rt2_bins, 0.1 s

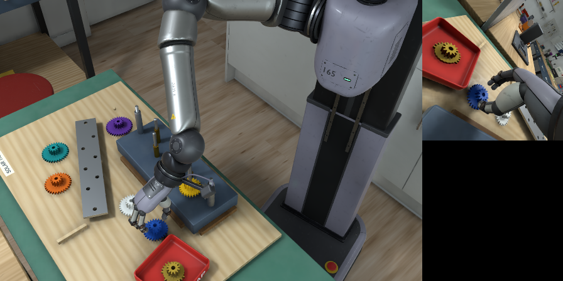R 588 -166 911, -1 0 -100, 94 -35 -1, 37, tips 13 15 104, 20 64 105, 5 64 105, -8 34 55. Base. Camera 928 239 1730, -54 -40 -74, -60 80 1

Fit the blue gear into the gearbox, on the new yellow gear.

0 128 128 121 128 128 128 158 129 132 128 128 125 128 128 125 128 128 128 128 128 128 128
